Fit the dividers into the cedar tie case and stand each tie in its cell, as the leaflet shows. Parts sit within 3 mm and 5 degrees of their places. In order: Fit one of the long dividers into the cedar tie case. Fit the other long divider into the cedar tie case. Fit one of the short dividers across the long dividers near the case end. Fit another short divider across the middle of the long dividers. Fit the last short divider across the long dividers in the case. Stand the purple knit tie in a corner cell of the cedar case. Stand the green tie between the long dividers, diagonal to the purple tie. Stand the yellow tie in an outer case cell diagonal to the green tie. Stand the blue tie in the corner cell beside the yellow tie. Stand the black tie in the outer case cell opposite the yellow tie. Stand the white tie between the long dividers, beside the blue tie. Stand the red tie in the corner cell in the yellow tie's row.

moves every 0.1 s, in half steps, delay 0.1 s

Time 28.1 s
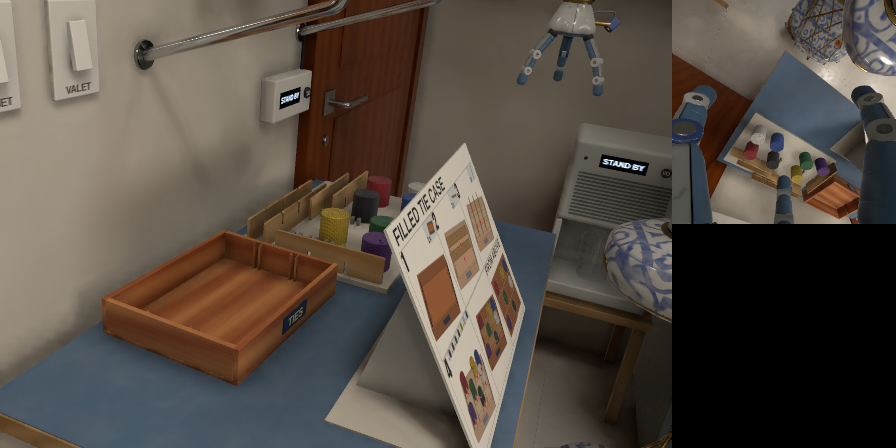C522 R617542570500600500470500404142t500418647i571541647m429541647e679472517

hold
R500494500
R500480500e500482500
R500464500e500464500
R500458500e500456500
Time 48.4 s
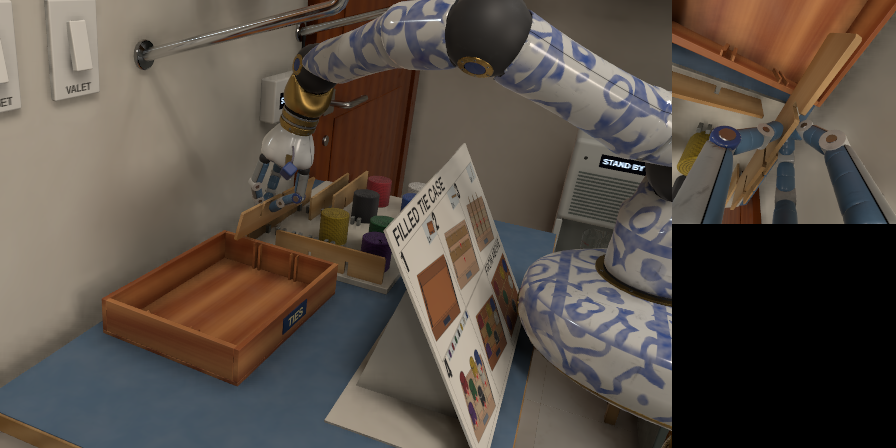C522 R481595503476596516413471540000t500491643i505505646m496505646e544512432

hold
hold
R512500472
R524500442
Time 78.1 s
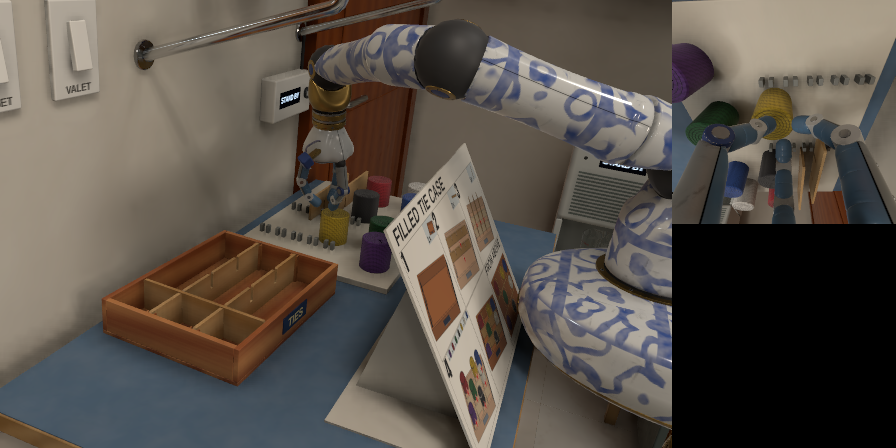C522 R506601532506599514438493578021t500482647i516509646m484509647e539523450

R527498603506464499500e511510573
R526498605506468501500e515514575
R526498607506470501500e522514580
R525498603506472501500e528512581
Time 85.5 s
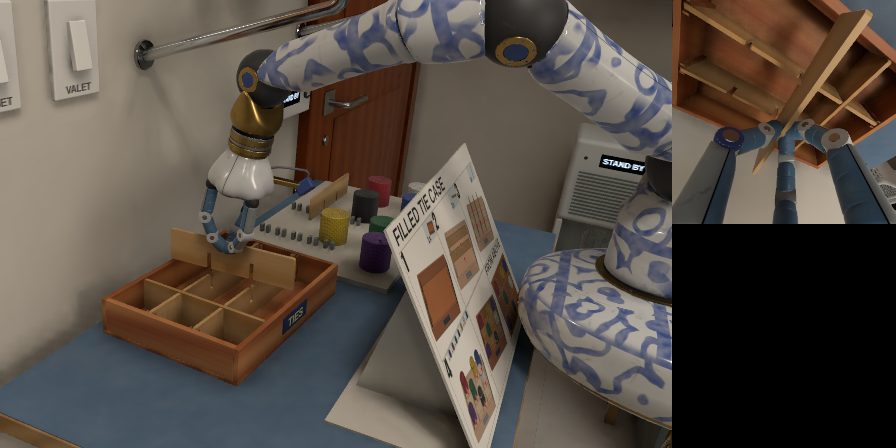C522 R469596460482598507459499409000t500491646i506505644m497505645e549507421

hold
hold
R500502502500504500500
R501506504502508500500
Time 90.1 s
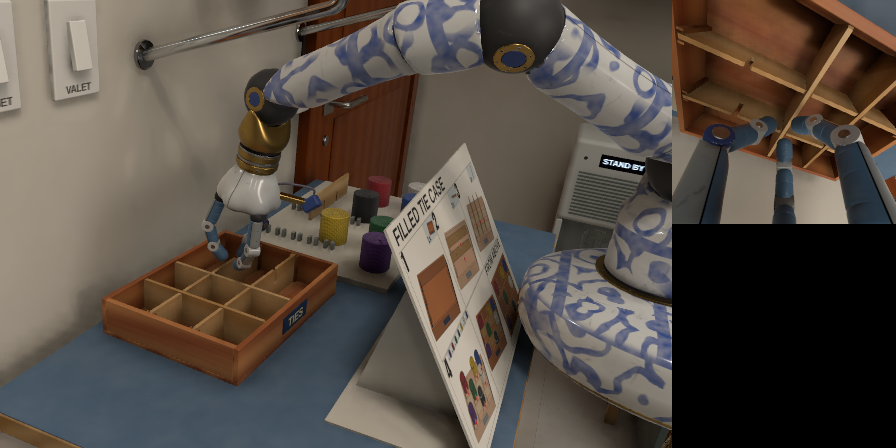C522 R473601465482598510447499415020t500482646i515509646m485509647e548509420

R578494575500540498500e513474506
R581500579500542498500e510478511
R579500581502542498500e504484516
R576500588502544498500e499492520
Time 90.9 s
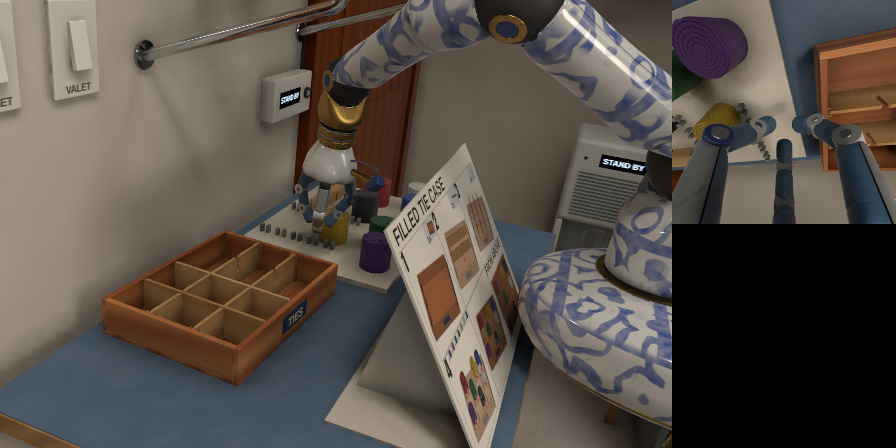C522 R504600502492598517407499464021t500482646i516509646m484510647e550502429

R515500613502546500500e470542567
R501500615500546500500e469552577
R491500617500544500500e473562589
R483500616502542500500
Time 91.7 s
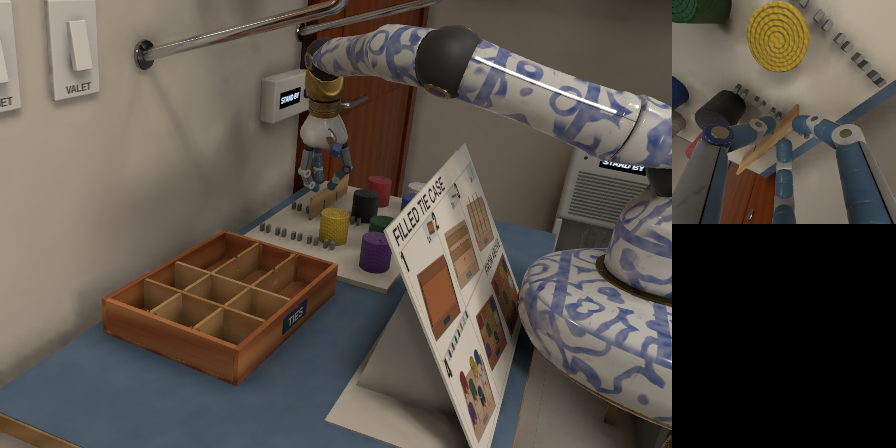C522 R502600551507598519404501528021t500482646i516509646m484510647e542526468

R489512548501516504500
R493506519503506504500
hold
R498500500500500502500
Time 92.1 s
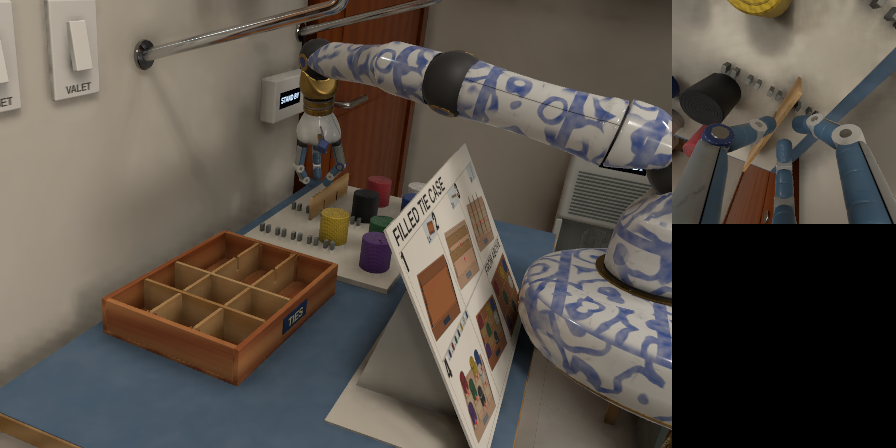C522 R501602560508598518408500539021t500482646i516509646m484510647e548536486

hold
hold
R498510500502498500500
R498522500
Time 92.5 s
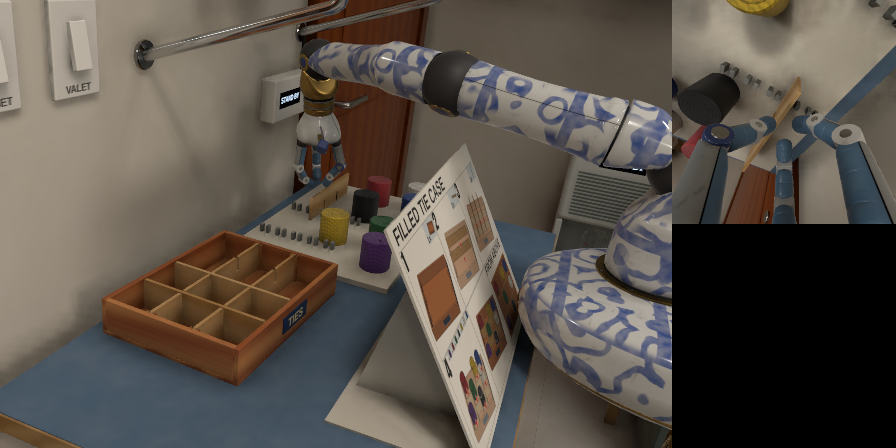C522 R501602560507598518408500539021t500482646i516509646m484510647e548536486

R500526500
R500522502
R500520500
R500520500
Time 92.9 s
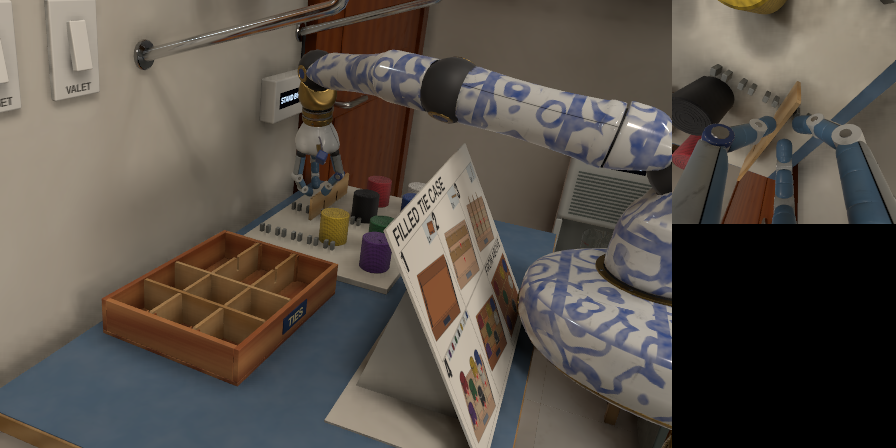C522 R501608560508598519407500538021t500482646i516509646m484510647e547538486

R500512500
R500504500
hold
Rt500502500i498499500m502498500
Rt500504500i497498500m504497500
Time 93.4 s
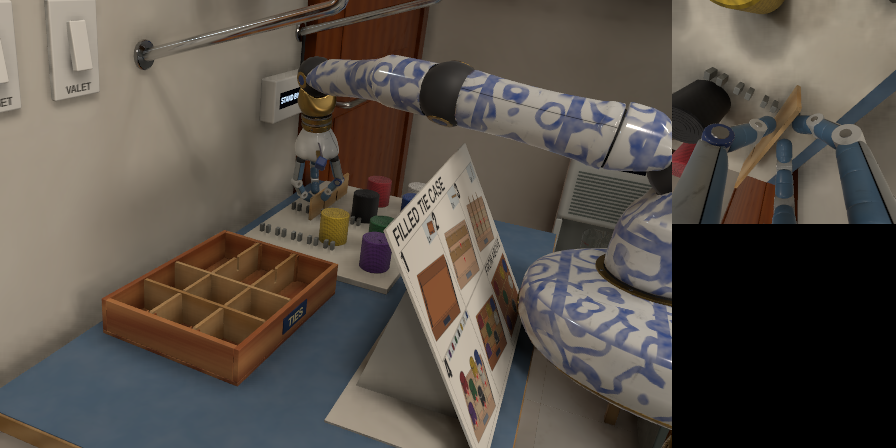C522 R501610560508598519407500538021t500482646i516509646m484510647e547540486

Rt500504500m504497500
Rt500504500i496498500m505497500
Rt500504501m505497500
Rt500504500i496498500m505497499
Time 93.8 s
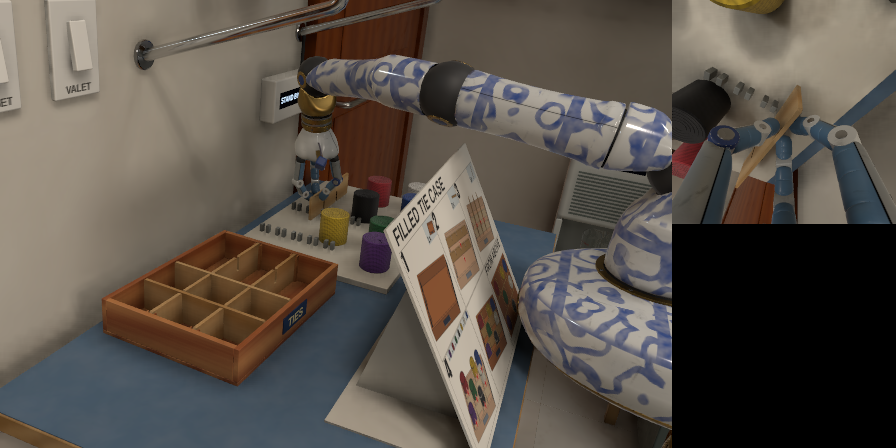C522 R500610560508598519407500538012t500486646i513507646m489506647e547540486

Rt500499500i496498500m505497499
Rt500499499i496498500m505496499
Ri501500500
Rt500508497i493496496m507495496
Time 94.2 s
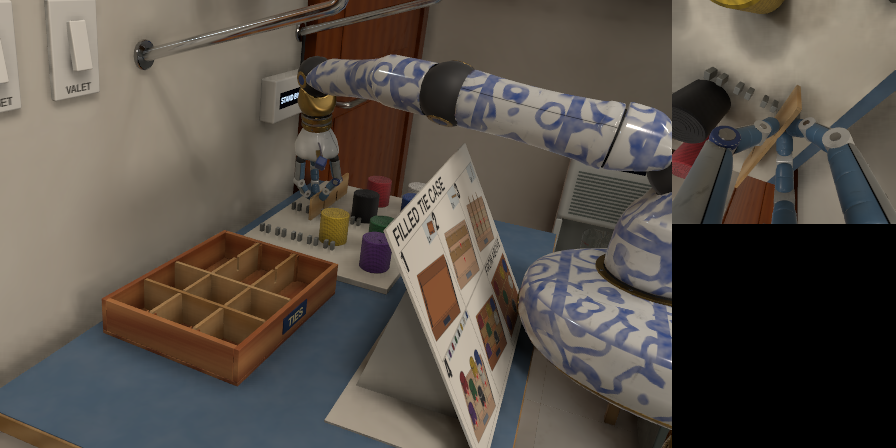C522 R500610560508598519407500538006t500486647i509505647m493505647e547540486

Rt500521489i479488484m521487483
Rt500531480i467481470m531481468
Rt500532477i467480466m533479463
hold
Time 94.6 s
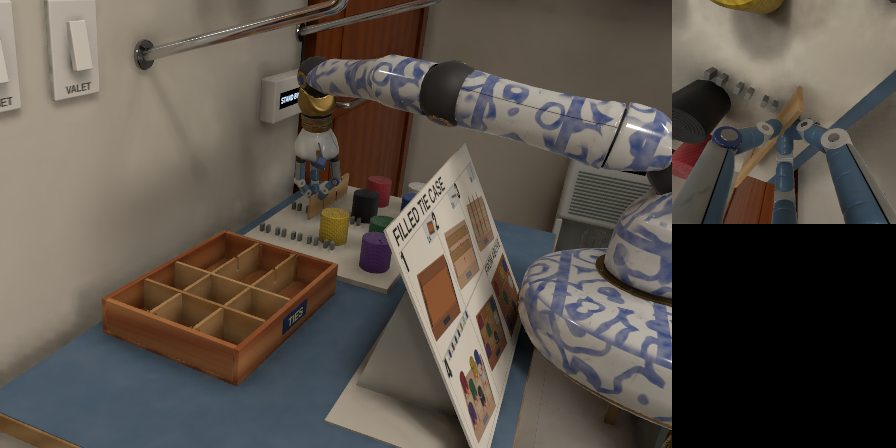C522 R501610560508598519407500538000t500489646i506504644m496504645e547540486

hold
R500478500502500498500t500530478
R500456500i468481468m533479465
R500444500502500498500
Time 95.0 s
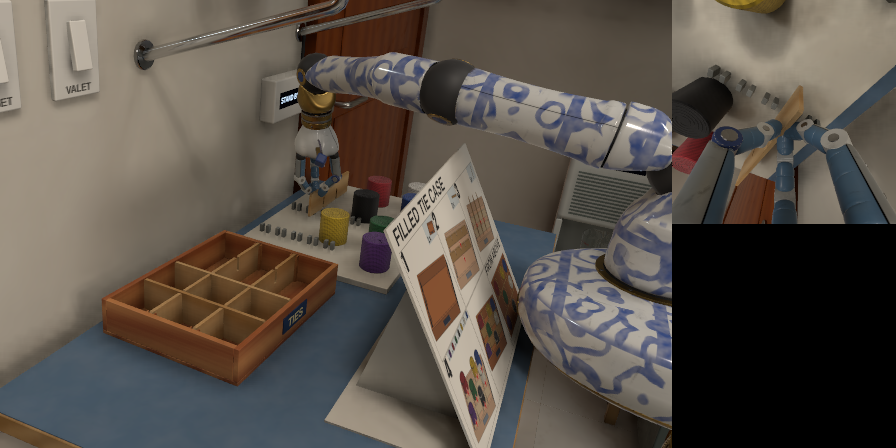C522 R500607560508598520407500538000t500490646i505504644m496504645e547539486

R500446498501500496500
R499456490503498495500
R497470478503494495500e483484464
R488486449505486495500
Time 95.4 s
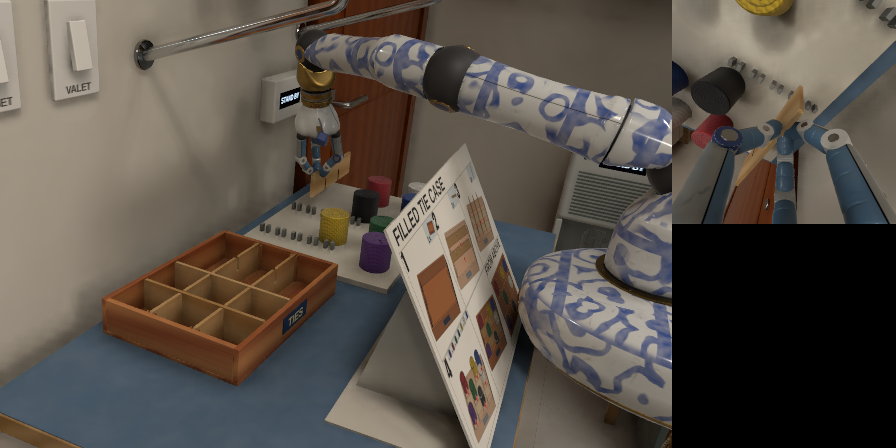C522 R500597559510597522407502537000t500490646i505504644m496504645e547534485

R485504423509476495500
R485512401511464494500
R488512393511456494500
R490510390509448495500e494458365
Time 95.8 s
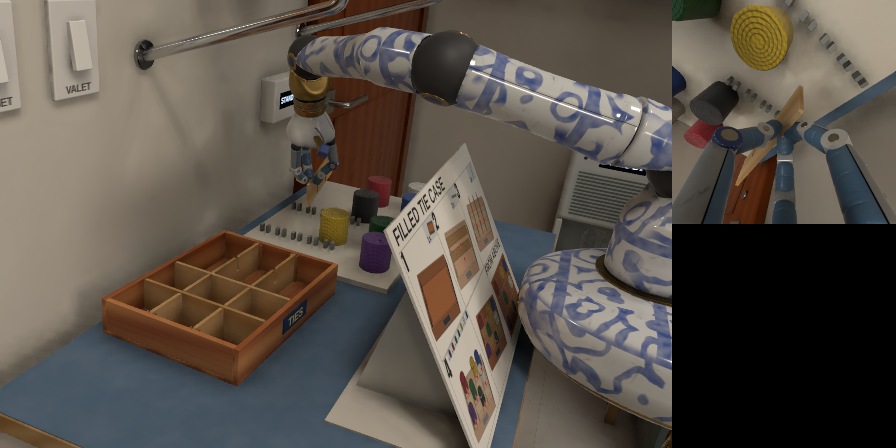C522 R497597542507595530401503516000t500490645i505504644m496504645e540527462

R494504392506442497500e511450381
R498500389502436498500e525440395
R500496389500436498500
R500492391498436498500
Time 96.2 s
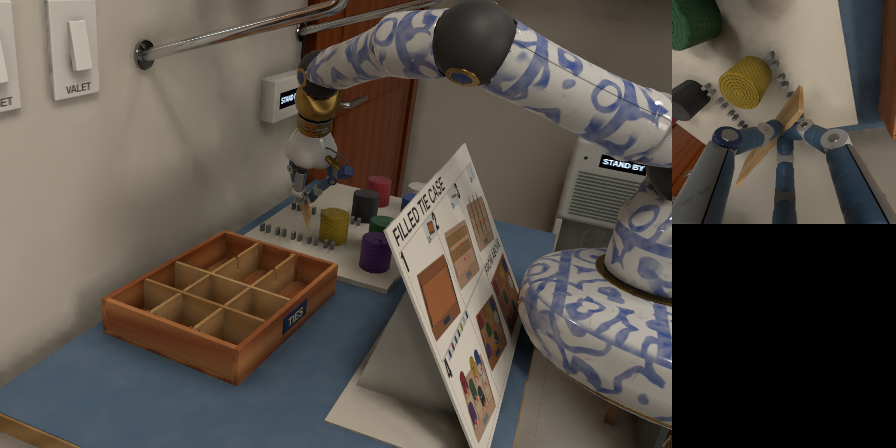C522 R495598519494594534404504472000t500490645i505504644m496504645e542516436

R501490395498438498500
R501488395495440497500
R499488395493440495500e545444477
R497488395491446495500e539456480
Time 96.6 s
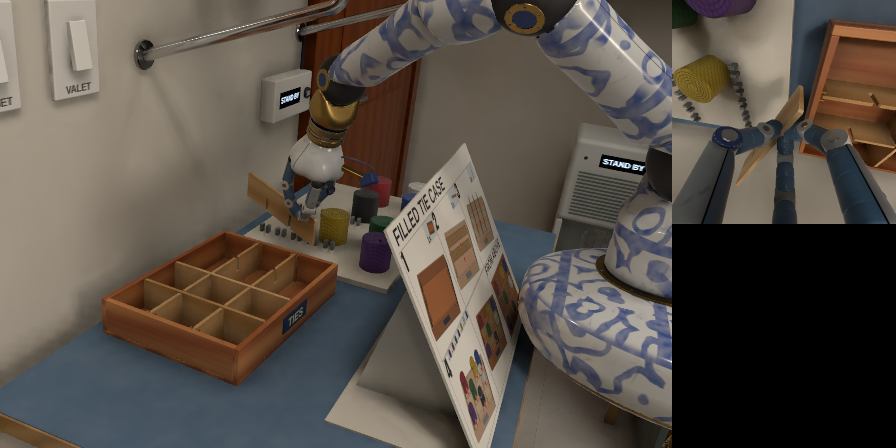C522 R495596495481595526427504432000t500490645i505504644m496504645e552499425

R495490400491452493500
R496492416493462493500
R495496436495472495500
R497504452495480495500
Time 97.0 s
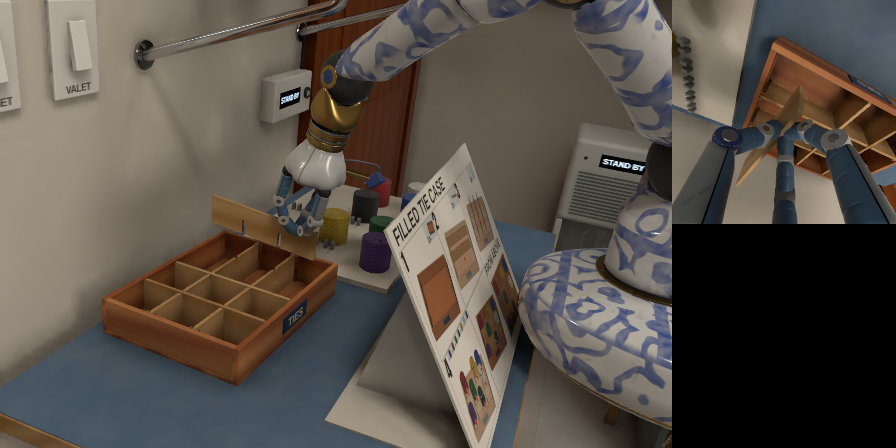C522 R493594475478597514453503412000t500490645i505504644m496504645e560491422

R497508468495488497500
R498506484498494498500
hold
hold
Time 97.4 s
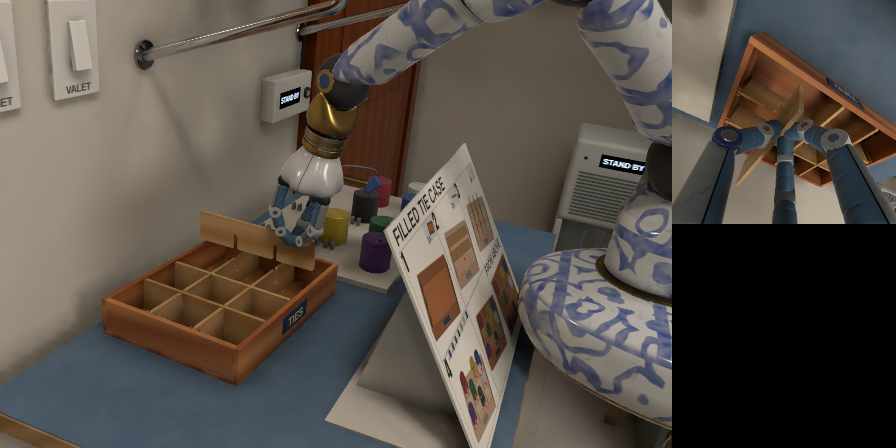C522 R493595469479597511461502408000t500490645i505504644m496504645e561491421

hold
hold
R502508502498504500500
R503516504496508501500
R501512504
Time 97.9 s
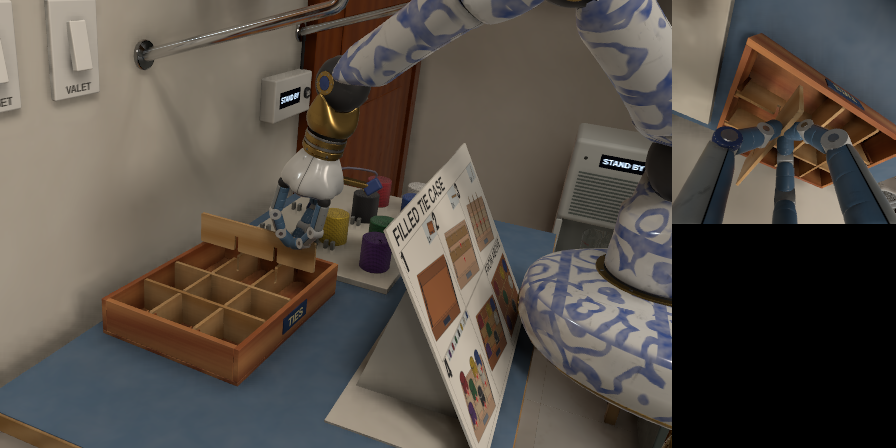C522 R493597469480597510459501409000t500490645i505504644m496504645e560491421

hold
hold
R502506500500500502500
R500512500e496506499
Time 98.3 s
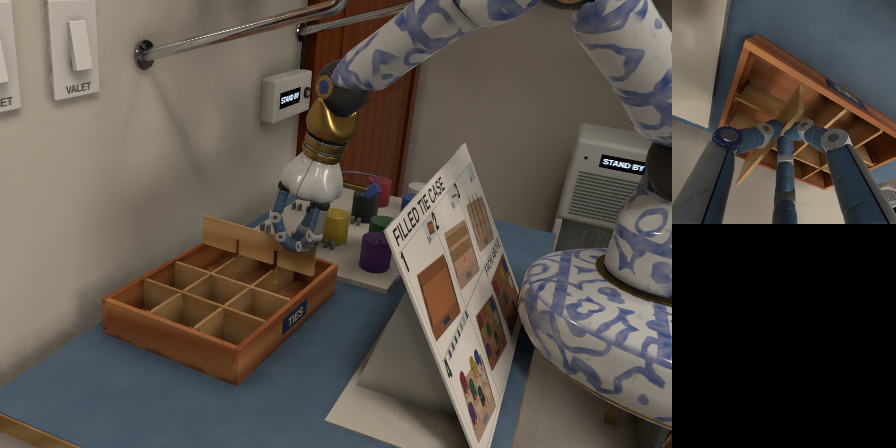C522 R493598470479597510457500410000t500490645i505504644m496504645e559492422

R500514500e494508499
R500516500e492508501
Re494504501
hold
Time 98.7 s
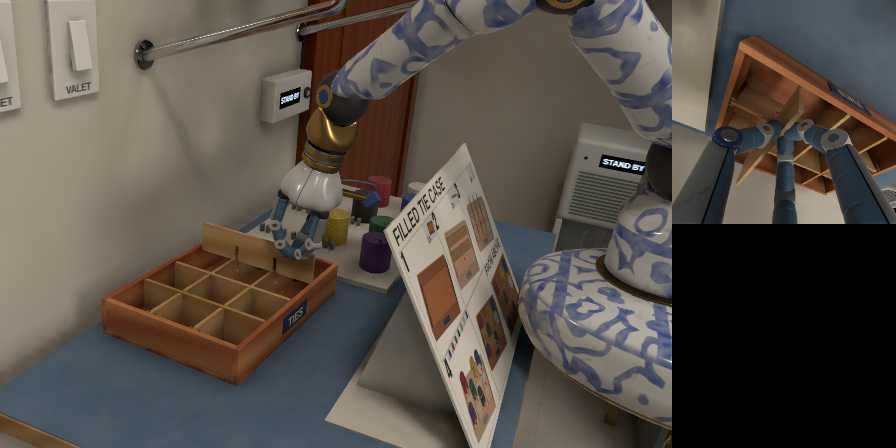C522 R493601470479597510457500410000t500490645i505504644m496504645e558493422

hold
hold
R500506500
R502514500498498500500
R502518500
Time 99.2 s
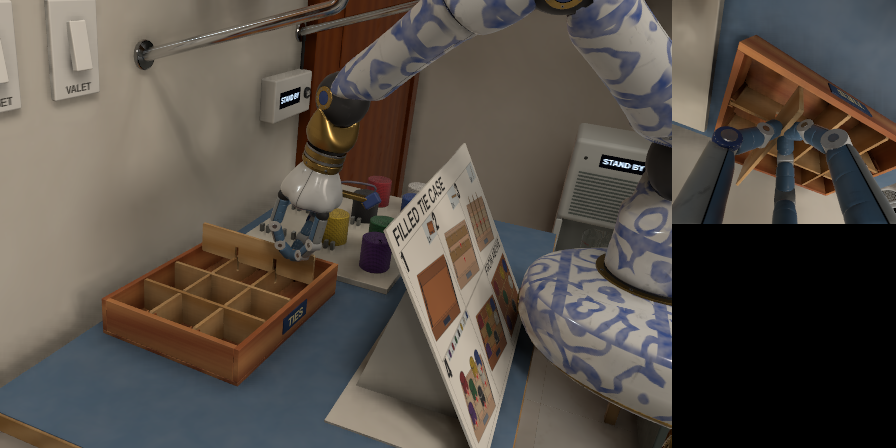C522 R493602469479597510457500410000t500490645i505504644m496504645e558493422

R502516500
R502516500
R502516500500500502500
hold
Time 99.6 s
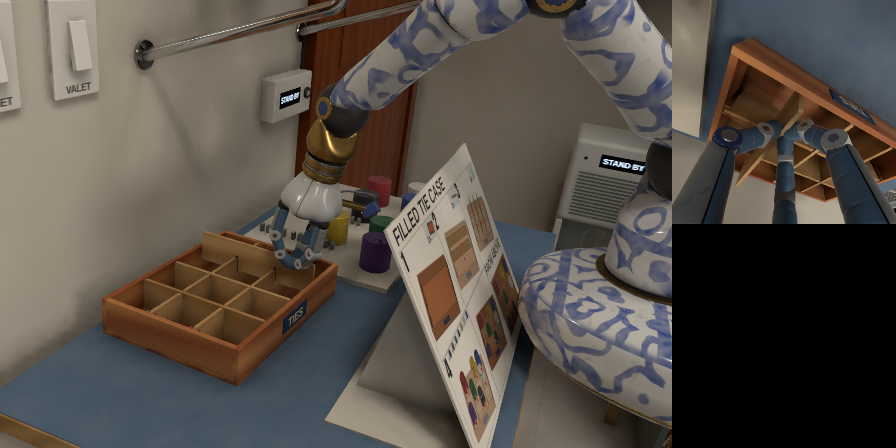C522 R493605469479597509458499409000t500490645i505504644m496504645e556494423

hold
hold
hold
R500510500
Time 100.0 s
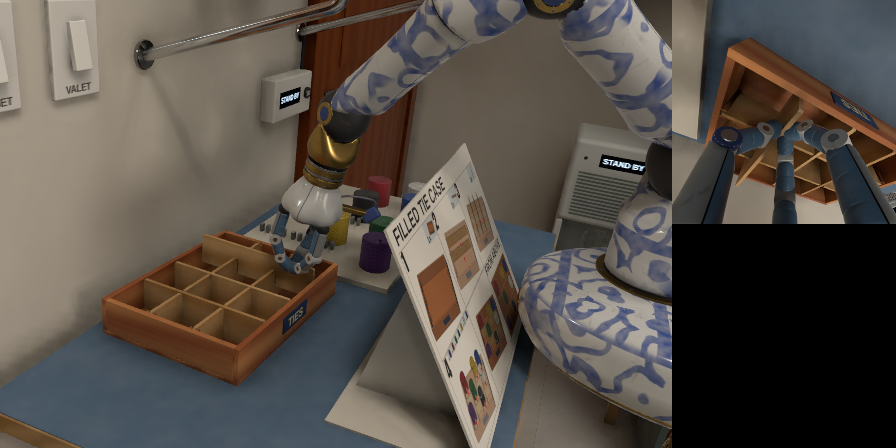C522 R493607469478597509458499409000t500490645i505504644m496504645e556495424

R500522500
R500524500
R502520500500500498500t500523485i474484477m527483475e491514497
Rt500508496i490494494m510494493e495512495
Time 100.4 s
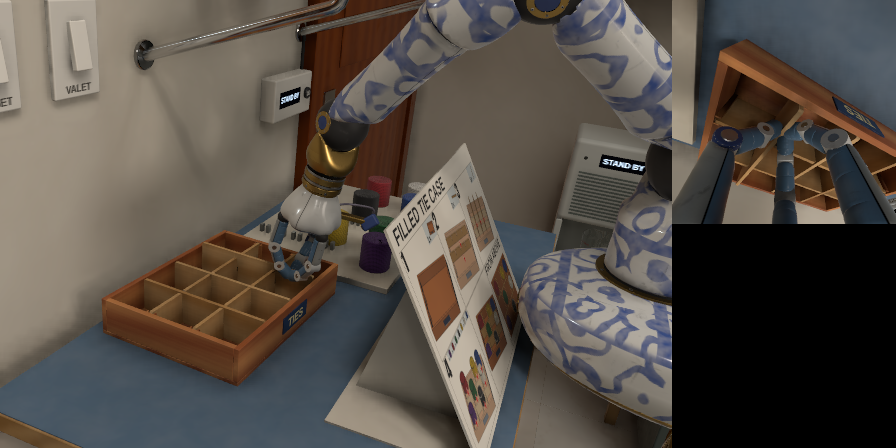C522 R493611469478597509458499409000t500490645i505504644m496504645e554496425

R500502498t500499500i501500500m499500500
R500500500t500499500i501501500m499500500
Rt500499500i501501500m499501500
Rt500499499i501501499m499501499
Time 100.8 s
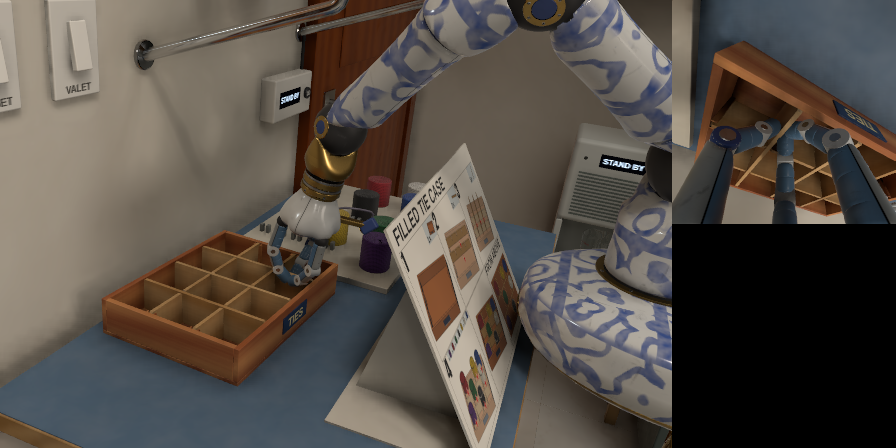C522 R493612469479597509458499409004t500487646i507506645m494505646e554498424

Rt500497499i502501499m498501499
hold
hold
Rt500501500
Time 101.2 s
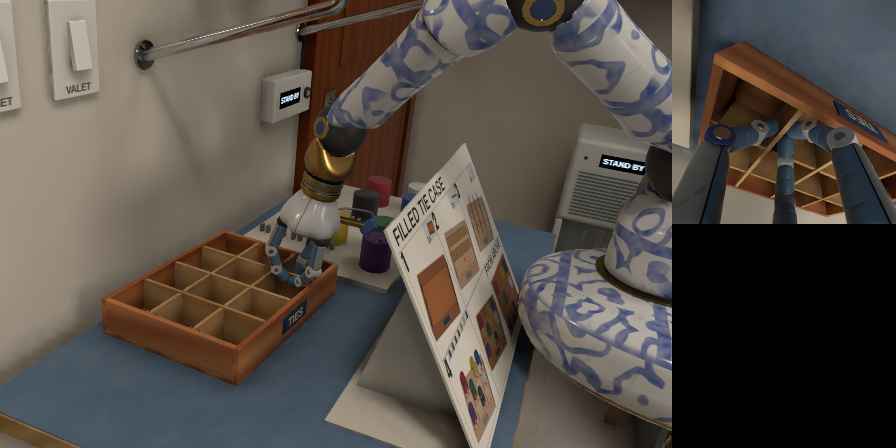C522 R493612469479597509458499409009t500484645i509507644m492507645e554498424

hold
R498498500
R496498503
R494498503t500499501i502500502m496502501
R494496503i503501502m495502501
Ri503501502
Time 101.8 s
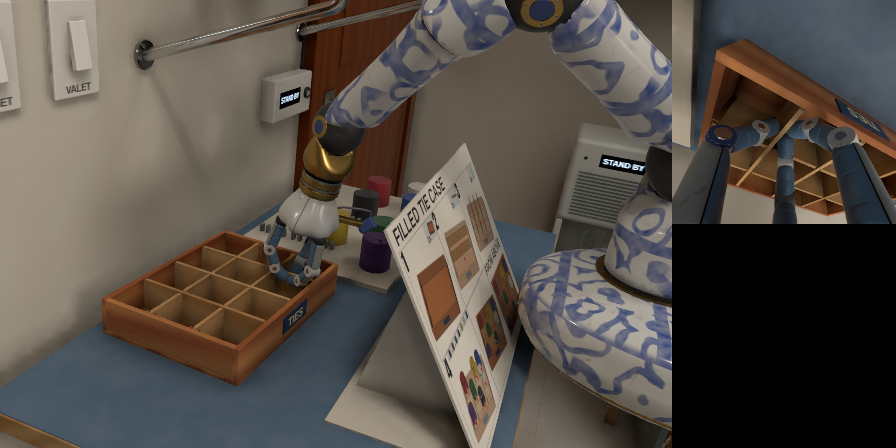C522 R493612470479597509458499409010t500485645i510507644m491507645e553498424

Ri503501501
Rt500499500m498500500
hold
R500496500
R500476500
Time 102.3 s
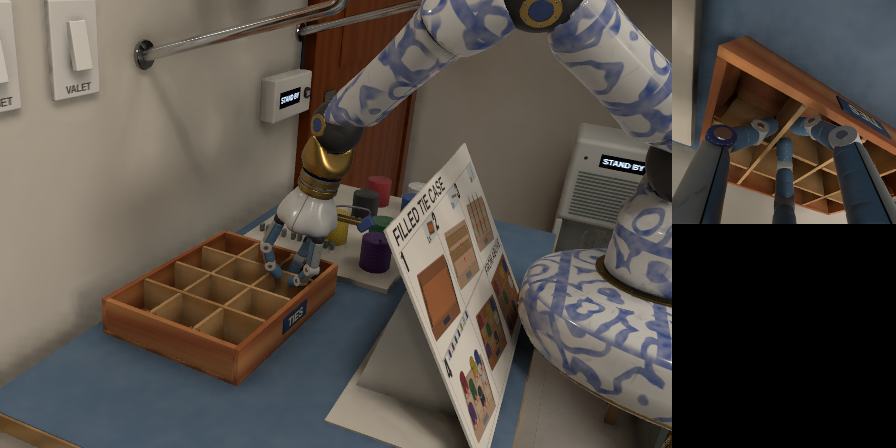C522 R492611470479597509458499409016t500484646i513508646m486508646e553498424

R500454502500502500500t500496500i503502500m497502500
R510448511500512500500t500491500i508504500m492504500
R521456521497524496500t500486500i513507500m488507500
R538474535497542492500t500483500i516509500m485509500e504500485
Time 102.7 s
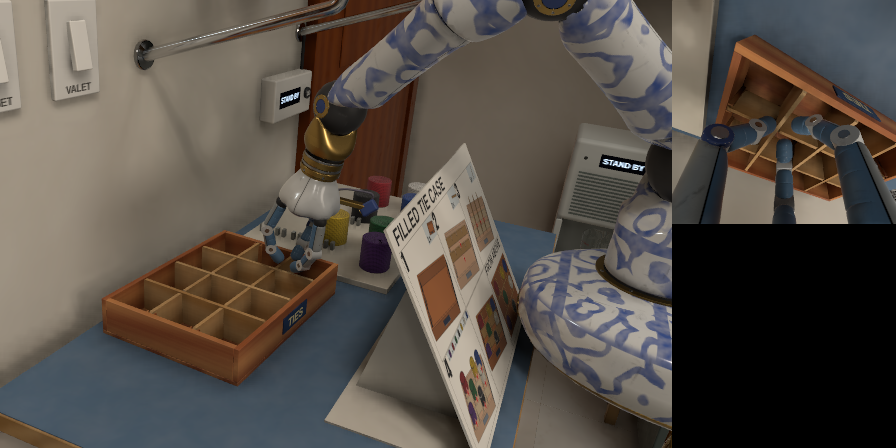C522 R493603471479597509455499411023t500480646i516510646m484510646e557494423

R550490549495560491500t500482500i517510500m483509500e494512487
R555498555493568491500e487516496
R557500556493568493500m492504500e485516506
R557500556493566493500e486514512
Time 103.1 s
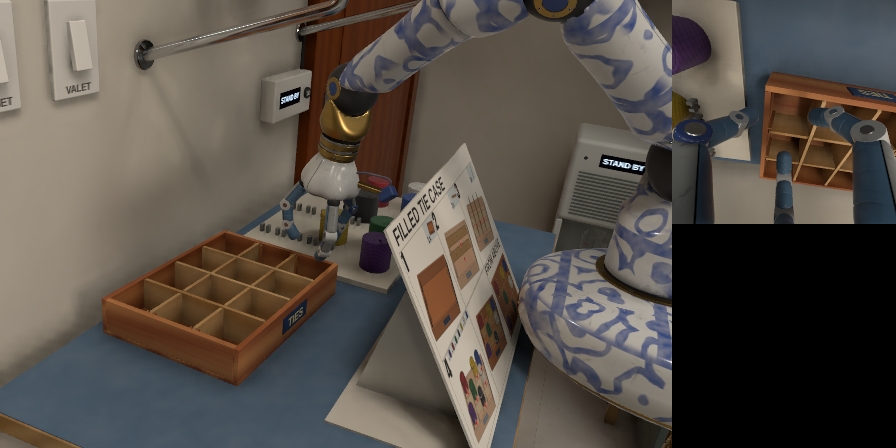C522 R503600480488599511423498436063t500460646i534520646m466519646e557495421

R559500556491566493500e483514521
R557500556491566495500e482512527
R557500556489566496500e483512533
R559500556490566498500
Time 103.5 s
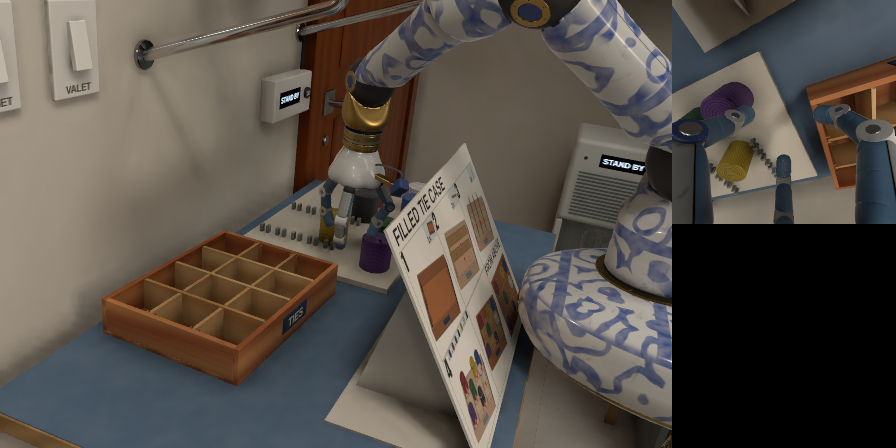C522 R516600492497600508402499481069t500458646i537521646m463521646e553498426

R554500553490562499500
R543502542492550499500
R530506528496534499500
R514506512498516500500
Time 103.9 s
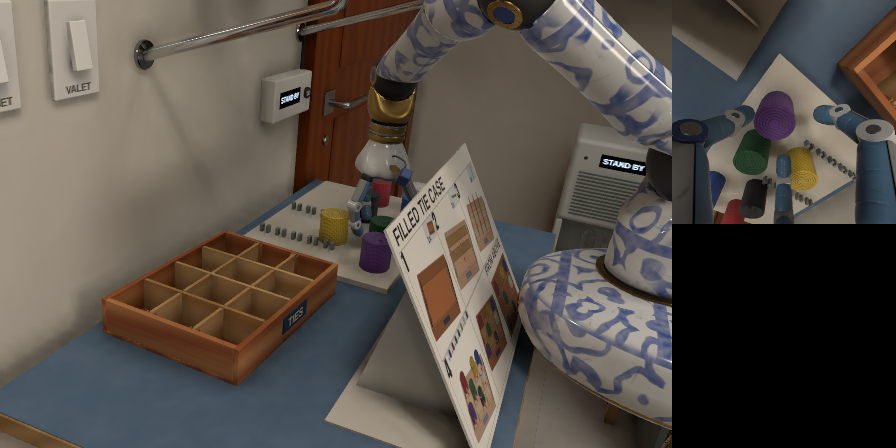C522 R528600503500600501403500526069t500458646i537521646m463521646e551499435

R505502503
hold
hold
R498514500
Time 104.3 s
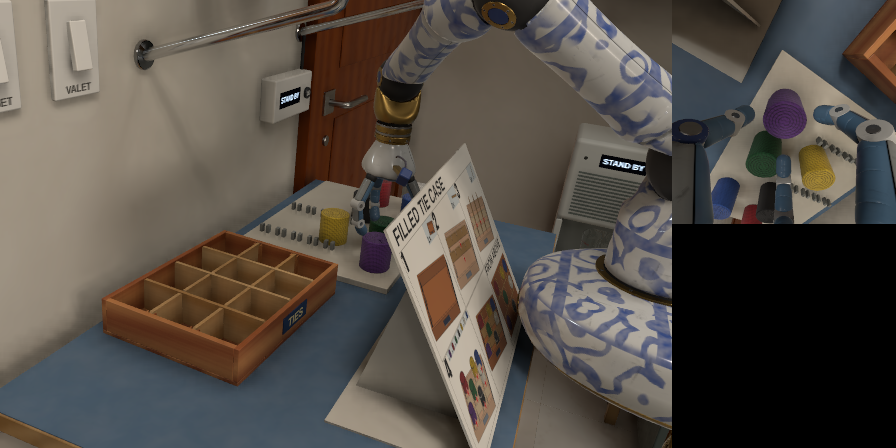C522 R530601505500600500406500533069t500458646i537521646m463521646e550499436

R496526501502500498500e486522498
R498530500e486524498
R500526498e490516501
R500516500
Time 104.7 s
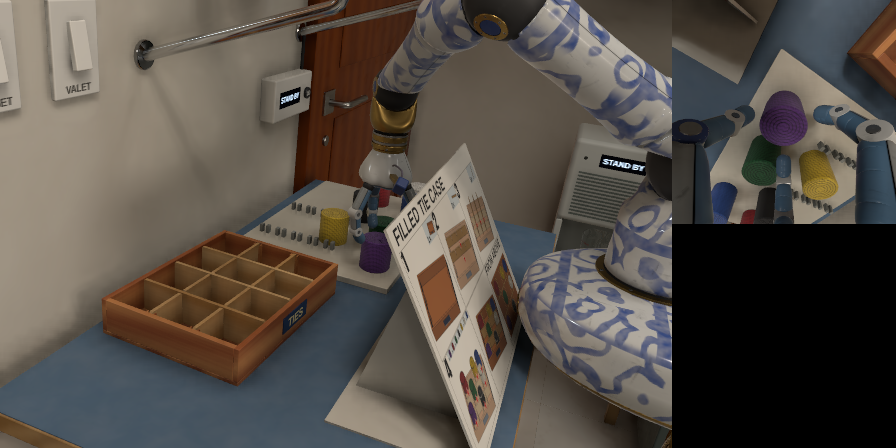C522 R529605505501600501406501533069t500458646i537521646m463521646e548503436

hold
hold
Rt500502500i498499500m502499500
Rt500508500i493496500m507496500
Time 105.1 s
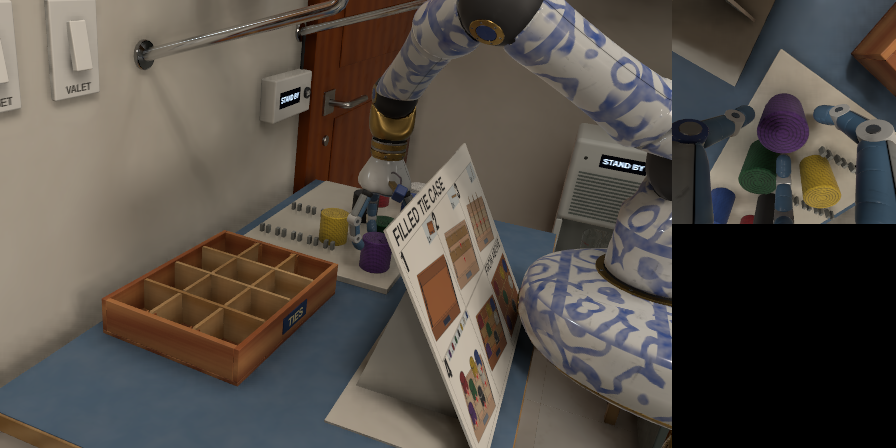C522 R529608505501600501406500533069t500458646i537521646m463521646e547504437

Rt500503500i496497500m504498500
Rt500514497i482489495m518490495
Rt500502500i498499500m502499500
Rt500503501i501501501
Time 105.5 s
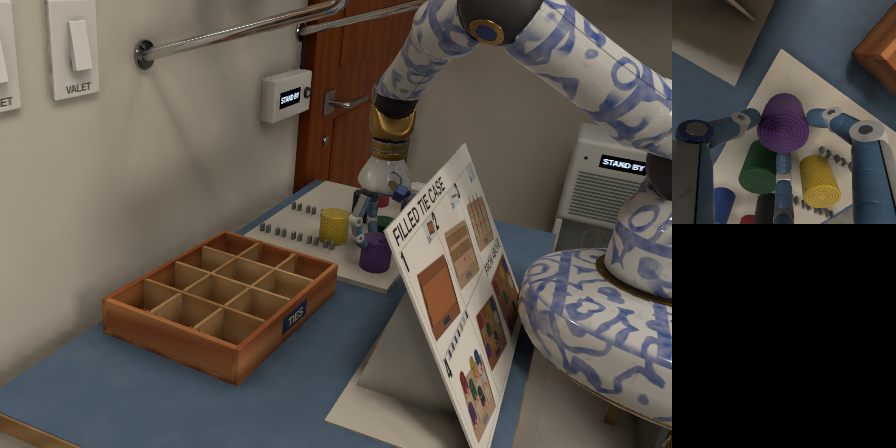C522 R529608505501600501406500533052t500465646i529516645m471516645e547504437

Rt500510497i487493496m513493496
Rt500524491i470483485m530483485
Rt500532484i461477474m540477474
Rt500529487i464479478m536479478
Rt500527488i467480480m534480480
Rt500525489i468481482m532481482
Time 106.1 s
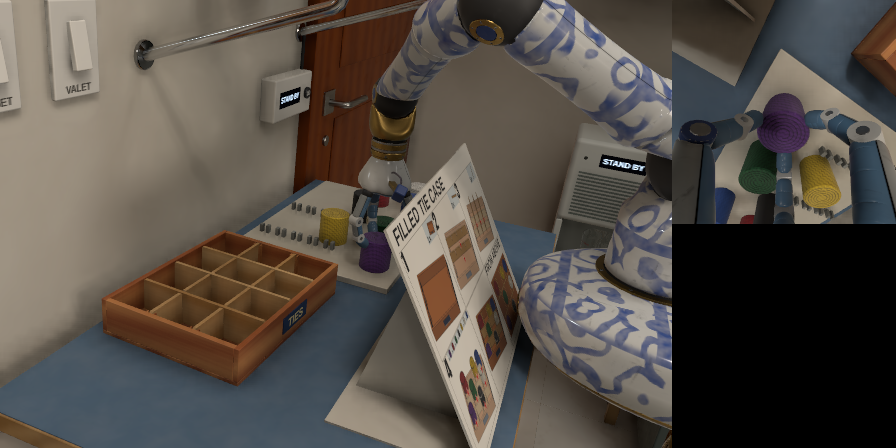C522 R529608505501600501406500533049t500467645i528516645m472517645e547504437

Rt500524490i469482483m531481483
R500494500i470482484m530482484
R500470500t500523490
R500442498t500523491i471483485
R496426484e526466474
R489428469e529468461
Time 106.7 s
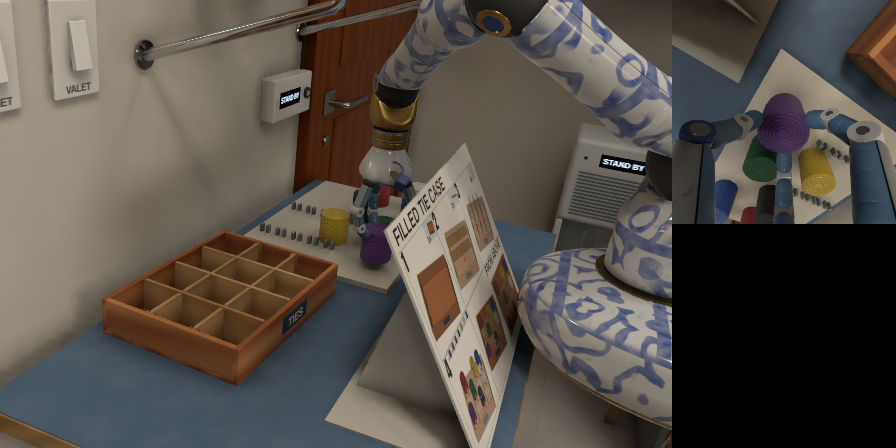C522 R529601505501600501406500533049t500467646i528516645m472516645e550500435

R478452436e528476445
R470478407e528486429
R466494394500498500500e527496425
R462498392e528500429
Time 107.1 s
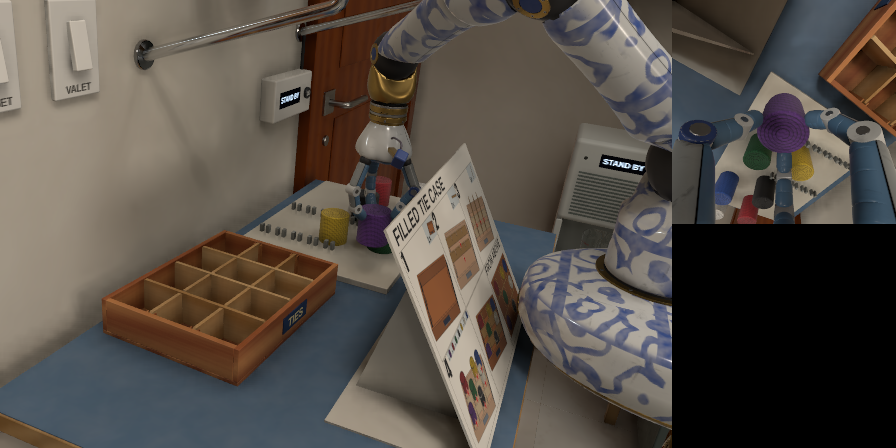C522 R525590492500600501406500533049t500467646i528516645m472516645e556495424

R460500395e525506436
R455500400m529482485e520512442
R445500401e515518451
R437500404e506522461
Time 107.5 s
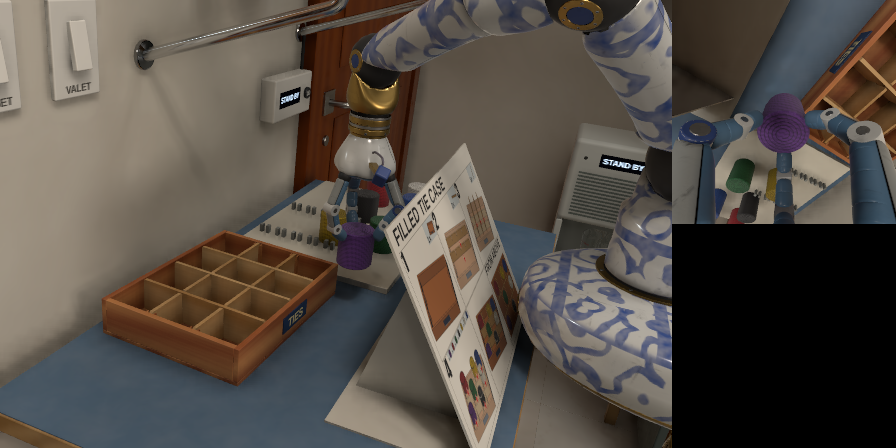C522 R515590469500600501405500532049t500467646i528517645m472516645e561496409

R428500412498498500500e498526470
R425500418e489532479
R418500423e480538489
R412500428e474540500
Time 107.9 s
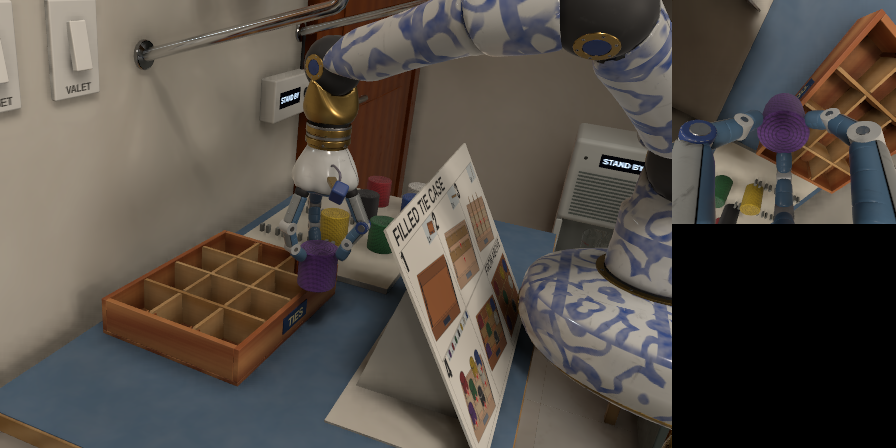C522 R500590449501600501405500532049t500467646i528517645m472516645e561502401

R411500432e469544507
R414500436498498502500e466546513
R432508449
R455514466
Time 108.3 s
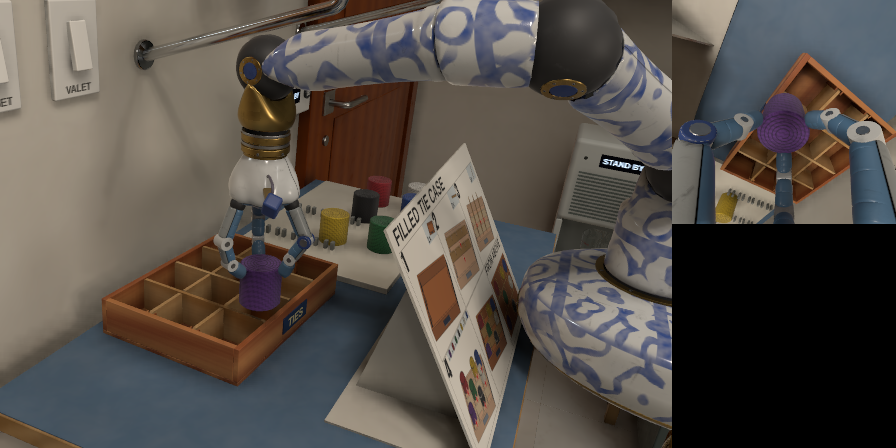C522 R482590433501600501405501531049t500467646i528517645m472516645e555512402

R478508485496500503500
hold
hold
hold
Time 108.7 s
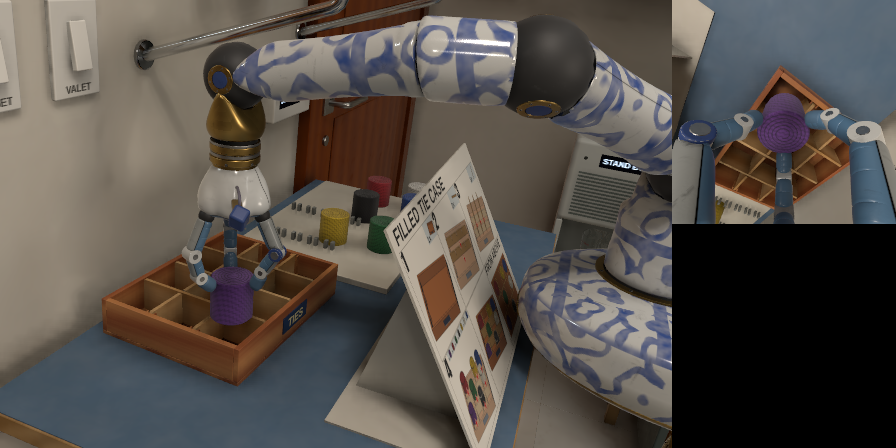C522 R476592429501600500405501531049t500467646i528517645m472516645e552516404

hold
hold
R498498502
hold
hold
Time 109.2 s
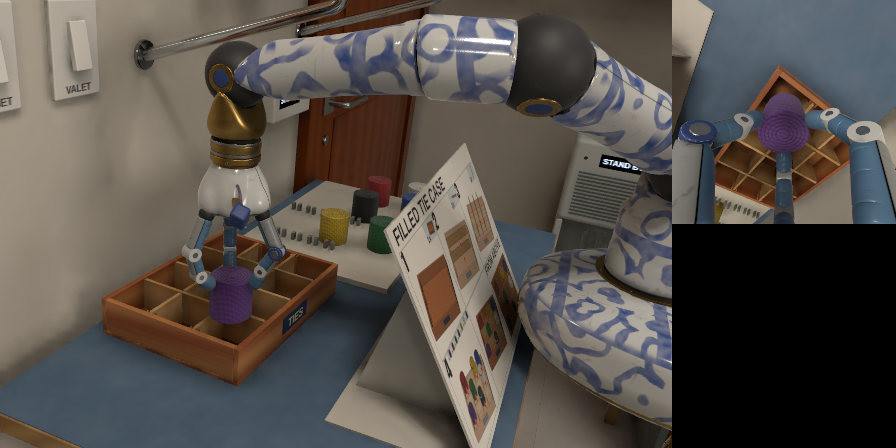C522 R475592429500600500405500531049t500467646i528517645m472516645e552516404

hold
R502520502502500502500
R502542502i472484486m529481484
R502554500
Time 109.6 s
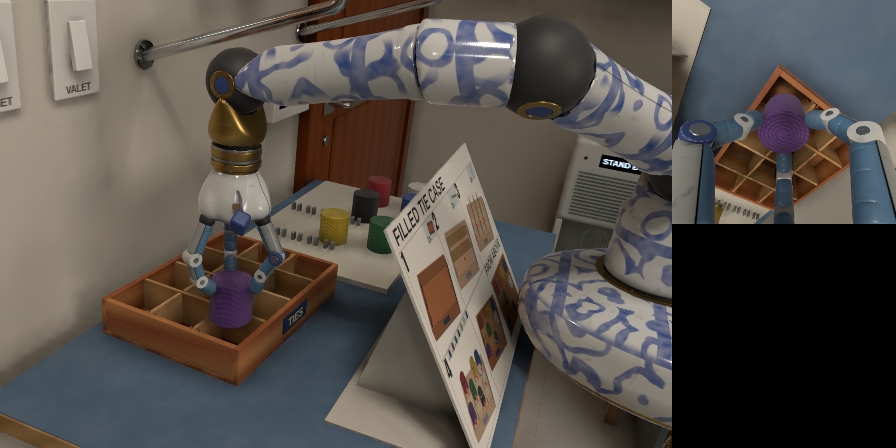C522 R476595429500600501405499531049t500467646i528517645m472516645e552517404

R502556500
R500546500e495526493
R500532500t500518494i478487491m523486490
R500518500t500506499i492495498m508495498
